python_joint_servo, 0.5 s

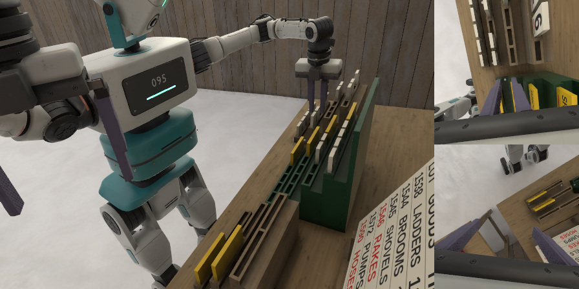R joints 147 57 -115 91 -59 114 -115, 390 -352 401, 0 0 -100, 52 86 1, 128. L joints 111 77 -103 108 92 -99 -52, 398 427 176, -1 10 -100, 99 14 0, 24. Torso joints 353. Base. Camera 740 -436 612, -59 62 -52, 77 63 -13
right.servo_j([2.572, 0.992, -2.001, 1.591, -1.029, 1.985, -2.000])
right.gripper.move(0.128)
left.servo_j([1.935, 1.343, -1.804, 1.888, 1.609, -1.722, -0.899])
left.gripper.move(0.024)
torso.move(0.353)
base.move(0.000, 0.000, 0.000)

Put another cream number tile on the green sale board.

left.servo_j([1.893, 1.618, -1.770, 1.821, 1.489, -1.729, -1.238])
